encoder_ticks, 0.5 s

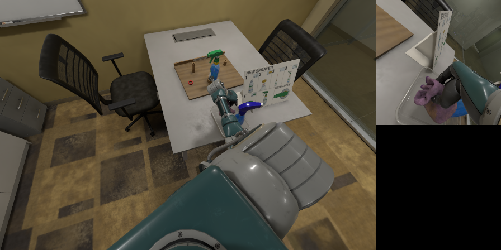R joints 7 23 21 77 -24 -89 83, 375 -569 153, -6 -8 -99, -32 -94 10, 19, tips 10 14 124, 21 47 125, 6 50 127, -12 49 122, -28 87 110. Torso joints 900. Base. Head -37 62. Camera 103 -44 852, 37 -28 -88, -60 -80 0
2126,2314,2290,2922,1778,1037,2997,19,10,14,124,21,47,125,6,50,127,-12,49,122,-28,87,110,900,0,0,2048,1628,2753

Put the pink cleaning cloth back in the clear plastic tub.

2122,2312,2292,2918,1777,1043,3002,4,18,51,114,18,28,115,5,37,120,-11,43,119,-27,88,110,900,0,0,2048,1629,2753
